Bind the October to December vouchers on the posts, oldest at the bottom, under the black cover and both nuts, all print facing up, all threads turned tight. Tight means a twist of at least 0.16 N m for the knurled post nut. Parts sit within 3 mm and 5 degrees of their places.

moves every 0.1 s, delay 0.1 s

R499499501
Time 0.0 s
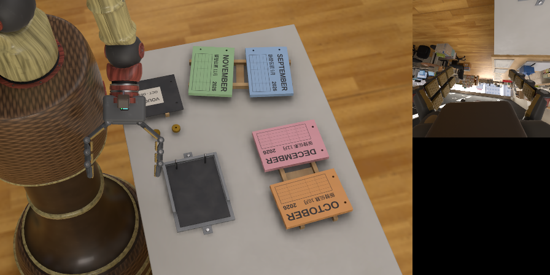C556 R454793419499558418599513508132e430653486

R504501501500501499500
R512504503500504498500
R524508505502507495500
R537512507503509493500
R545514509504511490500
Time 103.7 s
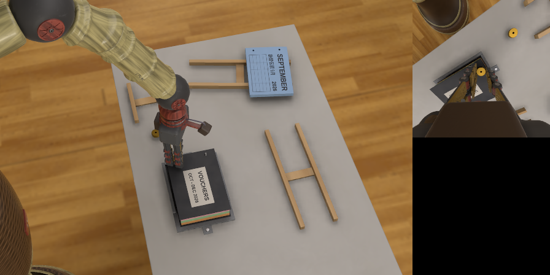C556 R480845466500600500537500593023e427688441

R499498499500554500500
R499498499500555500500
R499498499500555500500
R499498499499555500500
R499498499499555500500
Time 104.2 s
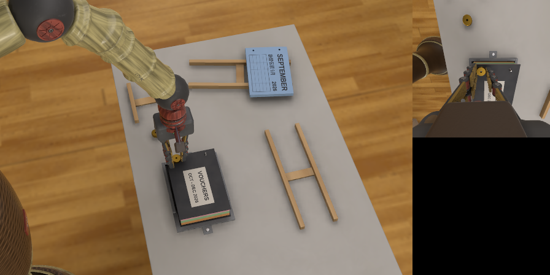C556 R480845466500600500599500517022e427688441

R499498499500555500500
R499498499500554500500
R500498499500554500500
R500498499500555499500
R500498499499555499500
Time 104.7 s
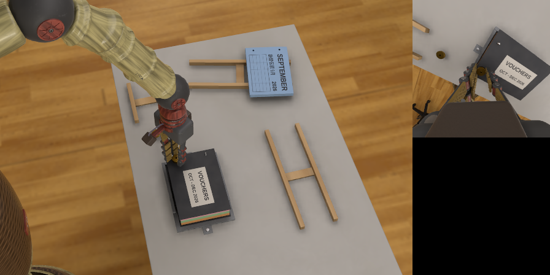C556 R479845466500600500565500424022e427688441

R500498499499555500500
R500498499499555500500
R500498499499554499500
R500498499499554499500
R500498499500555499500
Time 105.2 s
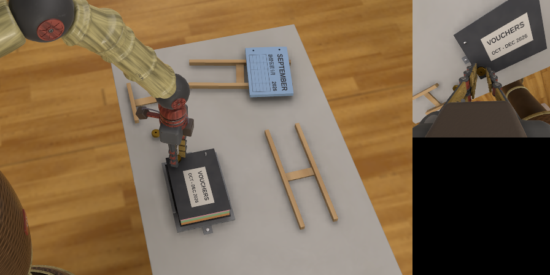C556 R479845466500600500469500405023e427688441

R500498499500555499500
R500498499499551500500
R500498499499532500500
R500498498500512500500
hold
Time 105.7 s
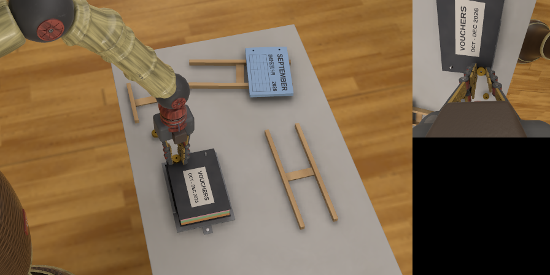C556 R479845466499600500407499464023e427688441

hold
R500498498500518499500
R500498498499536499500
R500498498499543499500
R500498499499544500500
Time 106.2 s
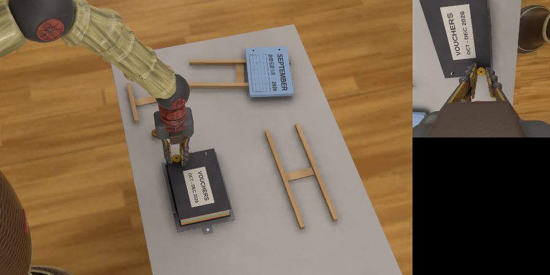C556 R479845466500600500400500491023e427688441

R500498498500544500500
R499499497500544499500
R499499499499544499500
R500499499499541500500
R499499498500526500500
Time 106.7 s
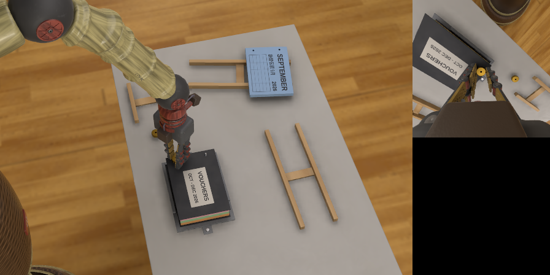C556 R480845466500600500424500565023e427688441

R499498499500510499500
hold
R499498499500501500500
hold
R499498499500501500519
hold
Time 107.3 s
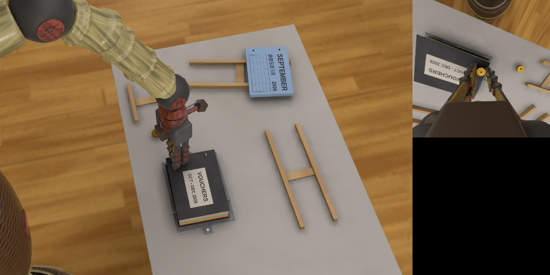C556 R480845466500600500441500581023e427688441

hold
hold
hold
hold
R499497499
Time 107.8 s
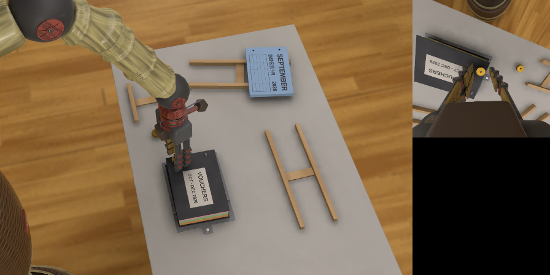C556 R479845466500600500442500581042e427688441

R499489499501499500500
R498481502501498498500
R491480516502493495500
R482485533504488493500
R477494543503486494500
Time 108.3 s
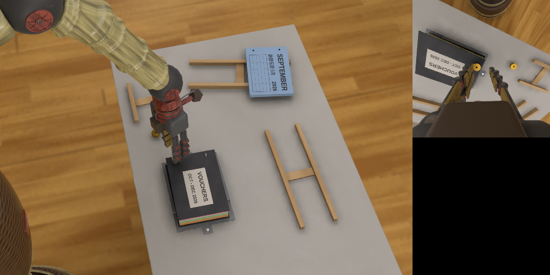C556 R477838471505600502436501577042e423683441

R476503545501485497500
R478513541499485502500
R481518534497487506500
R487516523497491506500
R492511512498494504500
